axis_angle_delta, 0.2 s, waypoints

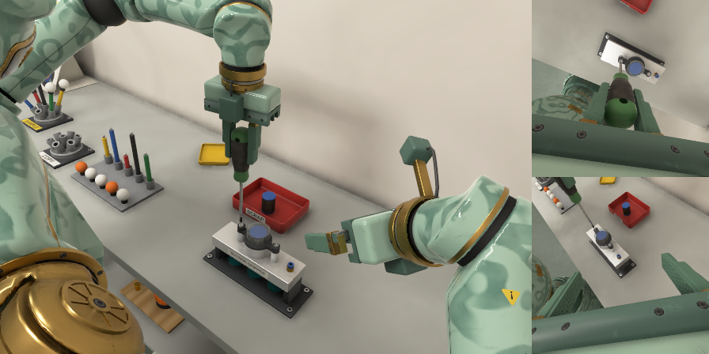R 431 -260 269, 25 71 -66, 94 -33 0, 110. L 426 -27 282, 0 0 -100, 39 -92 0, 32. Base. Camera 80 -455 614, 57 60 -57, 75 -66 5

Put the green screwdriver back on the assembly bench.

right position: 0.0 0.0 0.0; gripper: 11.0
left position: 0.0 -0.2 0.1; rotation: 0.00 0.00 1.00 25.5; gripper: 2.2
base: 0.0 0.0 0.0
